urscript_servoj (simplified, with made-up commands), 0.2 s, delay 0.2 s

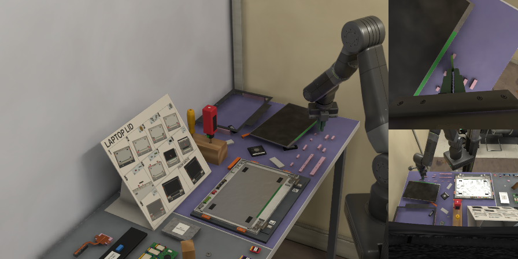R joints -29 36 100 -10 34 37, 517 160 34, 21 1 -98, 1 -100 0, 3. Torso joints 428. Base. Camera -1283 527 1142, 85 7 -52, 4 -100 -7
servoj([-0.5147, 0.6224, 1.7442, -0.1744, 0.5951, 0.6373])
rq_move(248)
set_torso([0.428])
set_base([0.000, 0.000, 0.0000])

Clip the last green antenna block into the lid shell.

servoj([-0.5841, 0.5544, 1.7580, -0.1938, 0.6677, 0.7537])
rq_move(246)
set_base([0.000, 0.000, -0.0001])
